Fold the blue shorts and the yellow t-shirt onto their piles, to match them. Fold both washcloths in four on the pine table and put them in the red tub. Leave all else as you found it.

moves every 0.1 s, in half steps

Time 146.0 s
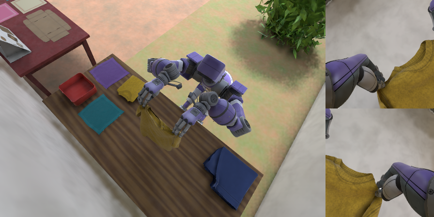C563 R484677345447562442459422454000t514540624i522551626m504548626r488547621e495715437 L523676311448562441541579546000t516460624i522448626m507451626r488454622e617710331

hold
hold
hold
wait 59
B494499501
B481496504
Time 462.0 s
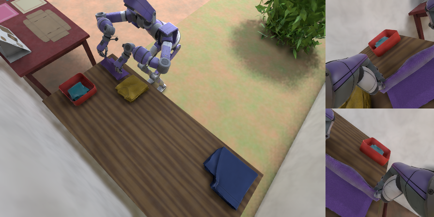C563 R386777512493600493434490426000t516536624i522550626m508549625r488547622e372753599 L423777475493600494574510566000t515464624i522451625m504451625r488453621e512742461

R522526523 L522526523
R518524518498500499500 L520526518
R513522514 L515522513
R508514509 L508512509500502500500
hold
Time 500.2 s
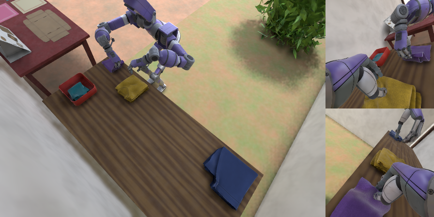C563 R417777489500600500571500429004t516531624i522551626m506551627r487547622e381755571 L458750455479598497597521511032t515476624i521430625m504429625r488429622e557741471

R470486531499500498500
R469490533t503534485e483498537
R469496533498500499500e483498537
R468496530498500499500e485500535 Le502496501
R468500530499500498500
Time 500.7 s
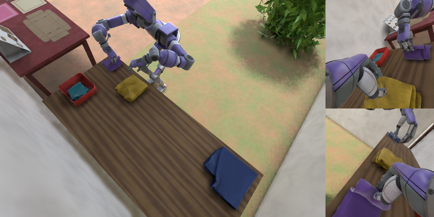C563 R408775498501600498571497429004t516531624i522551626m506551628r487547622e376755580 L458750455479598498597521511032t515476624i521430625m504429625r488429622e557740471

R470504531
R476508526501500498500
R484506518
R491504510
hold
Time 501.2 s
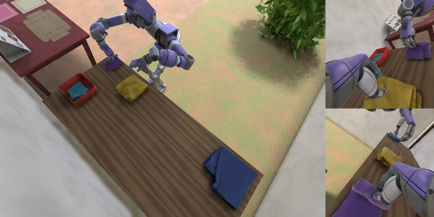C563 R403776504503600497571496429004t516531624i522551626m506551628r487546622e374757587 L458750455479598497597521511032t515476624i521430625m504429625r488429622e557740472

R500500500500500500500
hold
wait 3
R494502505
R488506511
R482510518501500502500
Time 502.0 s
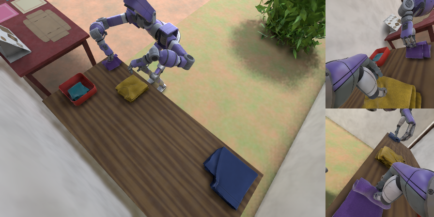C563 R401777505503600498571496429004t516531624i522551626m506551628r487546622e374757588 L458750455479598497597521511032t515476624i521430625m504429625r488429622e557740472

R480514519503500503500
R480518519
R482522518500500500500
R487526515498500499500
R488530511
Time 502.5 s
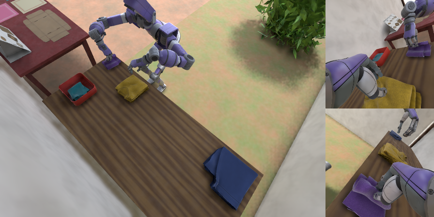C563 R396783510502600498571497429004t516531624i522551626m506551628r487546622e373760594 L458750455479598497597521511032t515476624i521430625m504429625r488429622e557740472

R491532508
R491532508499500498500
R496526505
R498518501
Re499496504
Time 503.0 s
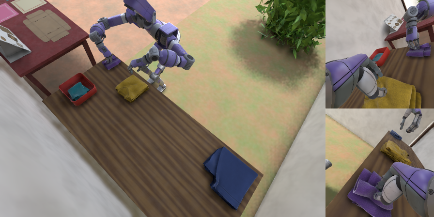C563 R395789511503600497571496429004t516531624i522551626m506551628r487546622e374764597 L458750455479598497597521511032t515476624i521430625m504429625r488429622e557740472

hold
R499502502
hold
hold
R500500500501500502500t503533486r500501500
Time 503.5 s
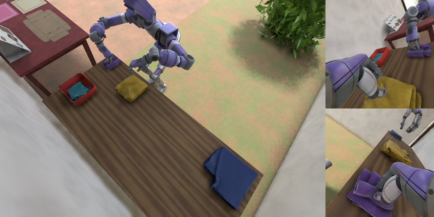C563 R395789512503600497571496429004t516531624i522551626m506551628r487546622e374763598 L458750455479598497597521511032t515476624i521430625m504429625r488429622e557740472

R500500500503500503500t502525491i498487494m498492494r500506500
R500500500505500506500t500508498i499505500m498506497r500512500
R498498499507500506500t499496500i499514500m499510497r500515500
R500498500507500506500t499493501i499516500m500515499r500518500
R500500500507500506500t499491501i499515498m500513499
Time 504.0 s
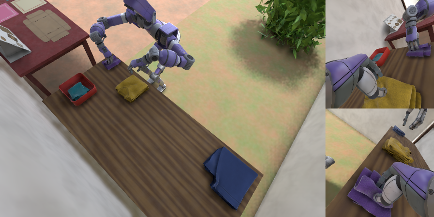C563 R395789512497600502571504429022t515528624i521565626m504564625r488565621e373761596 L458750455479598497597521511032t515476624i521430625m504429625r488429622e557740472

R499500502508500507500t500495500i499507499m500508500r500507500
R499498502507500506500t500499500i500501499m500502500
R500498500505500506500m500499501
R499500502505500506500t500503500i500501500m500501500r500498500
R494500507505500506500t500508499i500499500m500499500r500497500
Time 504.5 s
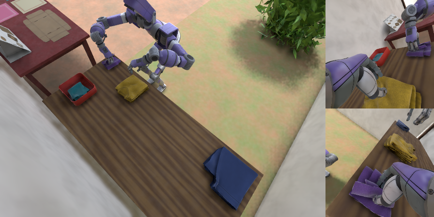C563 R394789513492599508570511430028t515526624i521570625m504569625r487568621e373759593 L458750455479598497597521511032t515476624i521430625m504429625r488429622e557740472

R488498513505500506500t501511498i500497500m500498499
R483496516505500504500t501508498
R482494518505500504500t500504499r500498500
R482494518503500503500t500499500r500498500
R482494518503500503500t499498501i500501500
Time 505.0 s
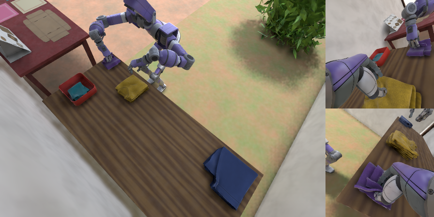C563 R389788517488599512570517430017t516534623i521566625m504567625r488564621e373758596 L458750455479598497597521511032t515476624i521430625m504429625r488429622e557740472

R482492518t500497501
R485490516r500499500
R491492510i500501500
R497498503t500498500
hold
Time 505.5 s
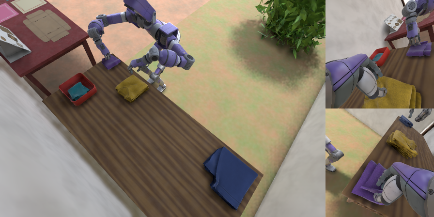C563 R387786520488598512570517430021t515532624i521568625m504567625r488563621e372757598 L458750455479598497597521511032t515476624i521430625m504429625r488429622e557740472

Rt500494501m500501501r500505500
hold
hold
hold
hold
R498500501497500497500t500496500i500503501m500503500r500504500
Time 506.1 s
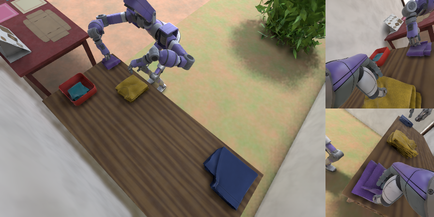C563 R387786520488598513569517430027t515526625i521568625m504568626r488568621e372757598 L458750455479598497597521511032t515476624i521430625m504429625r488429622e557740472

R494500505493500494500
R491504508490500491500i500503500
R491506510487500488500
R489510507485500487500
R492510506487500488500
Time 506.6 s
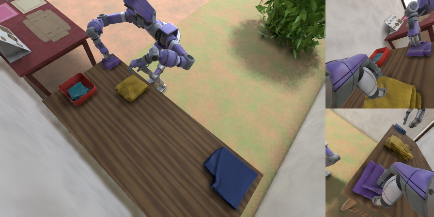C563 R385787521497600502570504429034t515523625i521571625m504571626r487572621e373760604 L458750455479598497597521511032t515476624i521430625m504429625r488429622e557740472

R494514505487500486500
R494516505487500488500
R495516503490500491500
R495512503493500494500
hold
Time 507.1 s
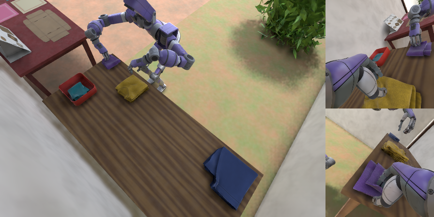C563 R384791522507599492570490430034t515523625i521572625m504571626r488572621e374764610 L458750455479598497597521511032t515476624i521430625m504429625r488429622e557740472

hold
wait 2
R500502500
R500504500
hold
R501504498
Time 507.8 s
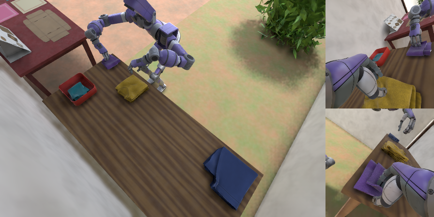C563 R384791522507599492570490430034t515523625i521572625m504571626r488572621e374765610 L458750455479598497597521511032t515476624i521430625m504429625r488429622e557740472

R501504498
R500504500
hold
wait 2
R500504500i499500501
hold
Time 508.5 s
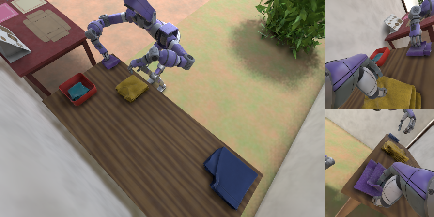C563 R384792522507599492570490430034t515523625i521571626m504571625r488572621e374765610 L458750455479598497597521511032t515476624i521430625m504429625r488429622e557740472

hold
Rm499501499r500499501
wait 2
Ri501501499
R498504499497500495500
R498508501491500489500m501500501r500500499
R497510503486500483500
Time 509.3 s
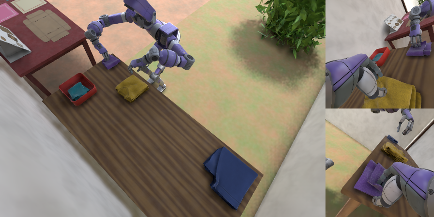C563 R384792522511599489570484430034t515522625i521571625m503572625r488572622e374766611 L458750455479598497597521511032t515476624i521430625m504429625r488429622e557740472

R497508503484500483500
R498506501487502486500
hold
Ri500501501
hold
hold
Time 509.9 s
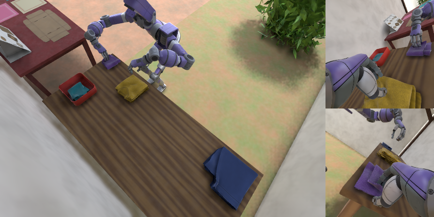C563 R384793522520596480567472431034t515523624i521572626m504572625r488572621e375769614 L458750455479598497597521511032t515476624i521430625m504429625r488429622e557740472

Rt500499500i499500500
R502504501500498500500t500505500i500494500m500495500r500495500
R502504499498498499500
R503504497497498497500i500494500m500495500
R502504499t500505500i500493500m500495500r500495500
R502504499497500497500t500504500i500493500m500495500
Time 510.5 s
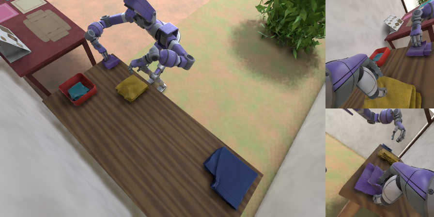C563 R385793521521595479568470433024t515528625i521566626m504567626r488568621e375770614 L458750455479598497597521511032t515476624i521430625m504429625r488429622e557740472

R502504499497500497500t500505500i500492499m500495500r500495500
R501506498499500498500t500504500i500491499m500494500r500495500
R501504498499500498500t500505500i500492499m500494500r500495500
R502504499497500497500t500505499i500492499m500494499r500495500
R502506501497500495500t500506499i500492499m500493499r500495500
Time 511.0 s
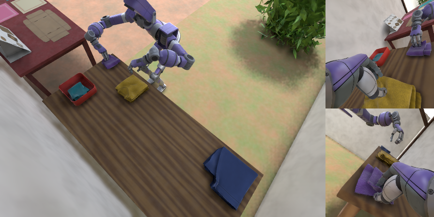C563 R385793521524594475567466434012t515532625i521558626m504560626r487561622e376771614 L458750455479598497597521511032t515476624i521430625m504429625r488429622e557740472

R500506500t500506499i500492499m500493499r500495500
R501506498499500498500t500501500i499497499r500494500
R502506499497500497500m500493499r500494500
R502506499497500497500m500493499r500494500
R501504498499500498500m500493499r500493499
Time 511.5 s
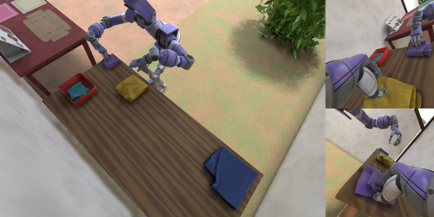C563 R386793520527592472566462435010t515531625i521556626m504555627r487555623e376772615 L458750455479598497597521511032t515476624i521430625m504429625r488429622e557740472

R501504498499500496500t500511497i500495498m500496498r500492499
R501506498499500496500t502524492i499488495m501493496
Rt503535485i499481492m501490494
Rt504536483i499480491m501489494r502493497
Rt504532484
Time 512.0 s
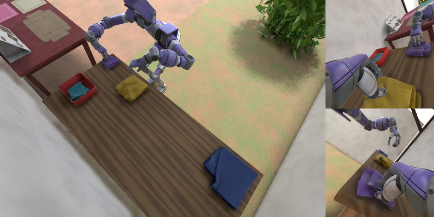C563 R386792520529591471565459436001t515537624i518554625m504554626r487548621e377773615 L458750455479598497597521511032t515476624i521430625m504429625r488429622e557740472

hold
Ri501480491m501488494
Rt504532485
R500504500
R500500500i500479491m502488494
R501494498502502501500t504532484m502487494
R502488499503502503500
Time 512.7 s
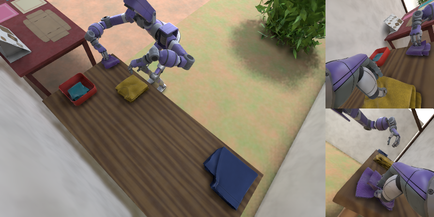C563 R386791520528592472565460435000t516538624i521553626m504553626r488545620e376772614 L458750455479598497597521511032t515476624i521430625m504429625r488429622e557740472

R503484497t503533484i498479490
R504480495503500503500
R507480492503500503500
R509482490505500504500t503534484i498478490m502488494
R509486490
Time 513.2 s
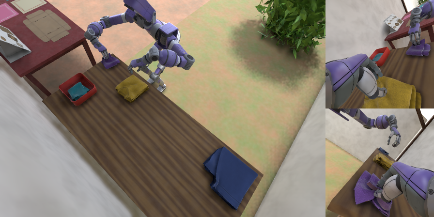C563 R388786518525594475566465434000t517538624i521553626m505552626r489544620e375770612 L458750455479598497597521511032t515476624i521430625m504429625r488429622e557740472

R509490492503500503500i498478490
R506494495t503534483
Rt502534483
hold
R500500500
hold
R501498498
R503494497
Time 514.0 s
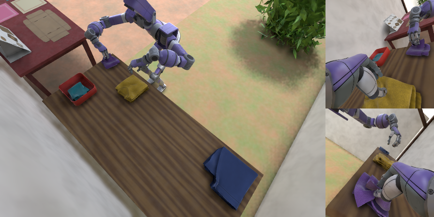C563 R389785517524594476566466433000t518538625i521553626m507552627r489543620e375769610 L458750455479598497597521511032t515476624i521430625m504429625r488429622e557740472

R506490495
R509486492
R509484490
R509484490
R509486492
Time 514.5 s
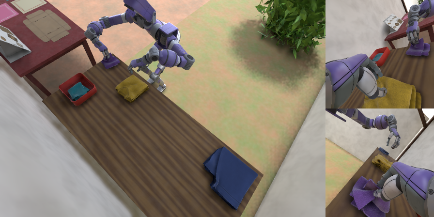C563 R391781515524594476566466433000t518538625i521553626m507552627r489543620e374768608 L458750455479598497597521511032t515476624i521430625m504429625r488429622e557740472

R506488495
R503492497
hold
hold
hold
R505494497
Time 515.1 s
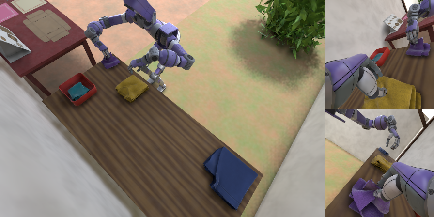C563 R392780514524594476566466433000t518538625i521553626m507552627r489543620e374767607 L458750455479598497597521511032t515476624i521430625m504429625r488429622e557740472

R509486492498500501500
R512478487
R517476484
R520476483
R520478481e497484480
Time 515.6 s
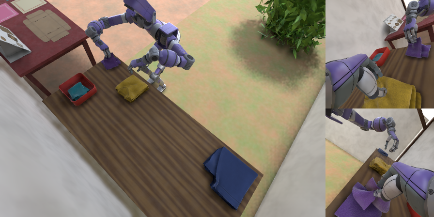C563 R396774510524594475566466433000t518538625i521553626m507552627r489543620e374766603 L458750455479598497597521511032t515476624i521430625m504429625r488429622e557740472

R520480481
R521480479502500501500
R523484478
R524482476501500502500
R524486476
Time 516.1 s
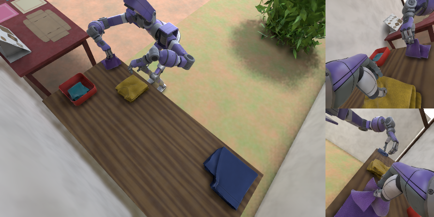C563 R402769504522595477567468433000t518538625i521553626m507552627r489543620e374762597 L458750455479598497597521511032t515476624i521430625m504429625r488429622e557740472

R524488476501500502500
R518492480
R514494487
R508498494
hold
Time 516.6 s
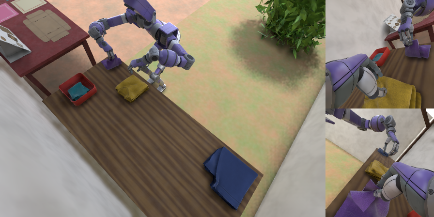C563 R406767500522595477567469433000t518538625i521553626m507552627r489543620e374761591 L458750455479598497597521511032t515476624i521430625m504429625r488429622e557740472

hold
hold
R494500505501500502500
R488502511505500504500
R483506516507500506500
R480510517508500507500
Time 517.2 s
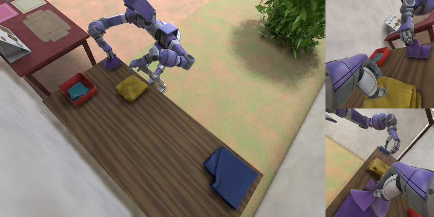C563 R403768503518596481568474432000t518538625i521553626m507552627r489543620e374760592 L458750455479598497597521511032t515476624i521430625m504429625r488429622e557740472

R480512519508500507500
R480512517508500509500
R482514518510500509500
R483516516512500510500
R483518516511500512500
